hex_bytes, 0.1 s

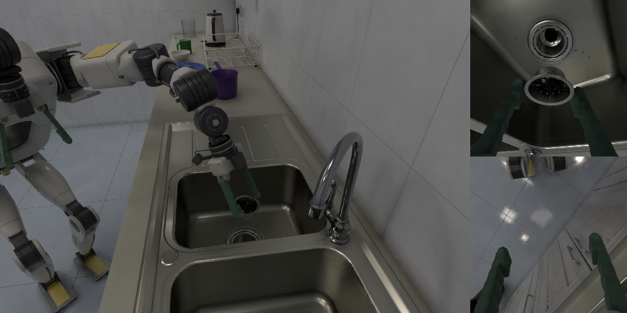R -505 375 588, -7 100 6, 61 0 79, 124. L 20 538 554, 35 91 -22, 54 0 84, 74. Camera 1356, -1 57 82, 100 2 0

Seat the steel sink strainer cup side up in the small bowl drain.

8018018008008008000008658058D8800800800720
